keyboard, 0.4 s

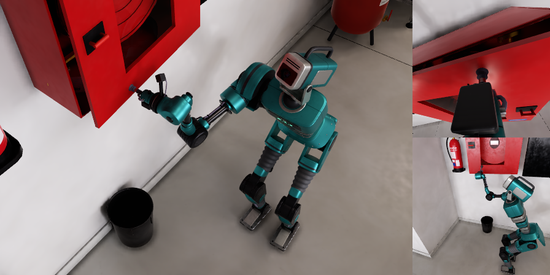R -242 1106 1076, -83 -4 56, -55 -9 -83, 0. Camera 2354, 1 79 62, 100 -1 0

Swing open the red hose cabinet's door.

> d61 s31 q9
